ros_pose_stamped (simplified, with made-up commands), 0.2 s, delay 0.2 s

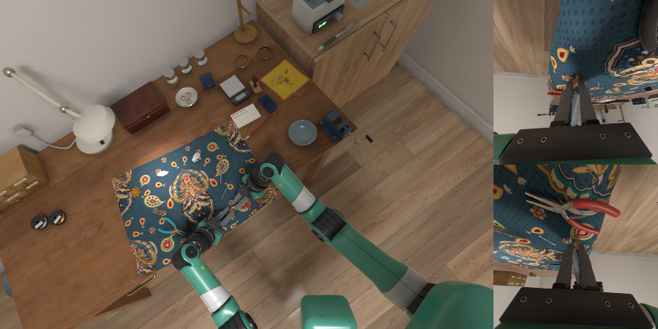R 550 -92 779, 19 60 -78, -96 29 0, 10. L 554 -56 766, 12 -70 -71, 99 17 0, 11. Base. Camera 353 -63 1697, 28 -17 -95, -74 -66 -10
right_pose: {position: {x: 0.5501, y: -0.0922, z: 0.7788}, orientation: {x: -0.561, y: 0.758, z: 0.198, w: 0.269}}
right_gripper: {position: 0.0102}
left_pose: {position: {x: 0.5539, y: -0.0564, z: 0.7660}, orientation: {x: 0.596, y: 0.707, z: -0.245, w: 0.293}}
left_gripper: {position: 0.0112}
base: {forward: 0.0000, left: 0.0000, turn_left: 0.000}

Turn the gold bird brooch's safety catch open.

right_pose: {position: {x: 0.5500, y: -0.0900, z: 0.7708}, orientation: {x: -0.546, y: 0.747, z: 0.226, w: 0.306}}
left_pose: {position: {x: 0.5539, y: -0.0564, z: 0.7661}, orientation: {x: 0.596, y: 0.707, z: -0.244, w: 0.293}}
left_gripper: {position: 0.0059}
base: {forward: 0.0000, left: 0.0002, turn_left: 0.000}
